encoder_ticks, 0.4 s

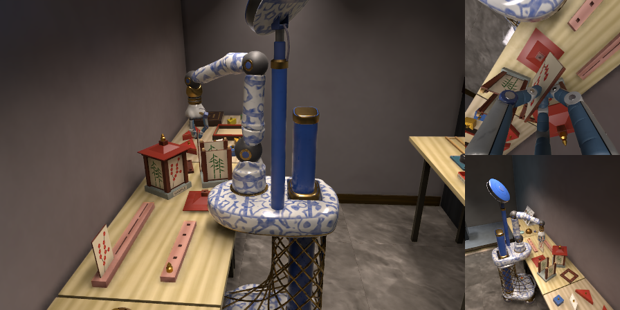R joints 8 -11 -24 122 -4 69 -39, 302 -162 338, 0 2 -100, 98 18 0, 0, tips 0 -9 146, 5 4 146, -5 4 145. Torso joints 579. Base. Camera -64 1435 920, 12 -91 -39, -99 -12 -3
2133,1927,1780,3431,2005,2830,1600,0,0,-9,146,5,4,146,-5,4,145,579,0,0,2048

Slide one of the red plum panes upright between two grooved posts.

2202,1984,1650,3321,2006,2885,1372,39,0,22,123,-24,-20,114,22,-19,117,579,0,0,2048
